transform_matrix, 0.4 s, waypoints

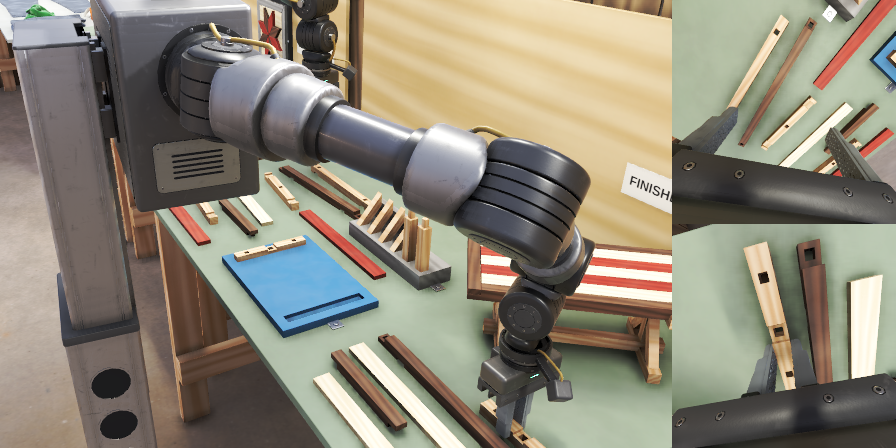R 409 -466 21, 0 0 -100, -99 -13 0, 19. L 441 388 204, 0 0 -100, -87 -49 0, 110. Base. Camera -108 -1026 714, 35 82 -46, 92 -39 1
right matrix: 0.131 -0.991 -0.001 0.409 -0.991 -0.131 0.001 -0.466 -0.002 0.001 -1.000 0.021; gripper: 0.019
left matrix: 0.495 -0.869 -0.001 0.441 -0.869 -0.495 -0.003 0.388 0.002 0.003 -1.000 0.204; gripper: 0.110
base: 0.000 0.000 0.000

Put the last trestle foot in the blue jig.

right matrix: 0.135 -0.991 0.003 0.409 -0.991 -0.135 0.000 -0.465 0.000 -0.003 -1.000 0.037; gripper: 0.000
